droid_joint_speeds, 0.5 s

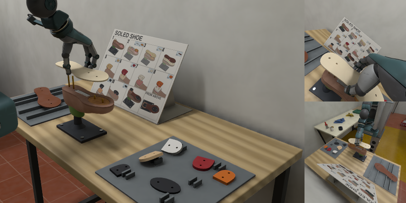R joints -98 9 130 4 9, -23 458 999, -10 0 -100, -1 100 0, 50, tips 15 12 124, 22 76 125, 4 79 125. Torso joints 634. Base. Camera 891 -72 1306, -69 62 -37, 67 74 0

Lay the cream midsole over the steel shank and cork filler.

[0.06, 0.07, 0.03, -0.09, -0.09, 0.63, 0.000, 0.000, 0.000, 0.000, 0.000, 0.000, 0.000, 0.000, 0.000, 0.000, 0.000, 0.000, 0.000]
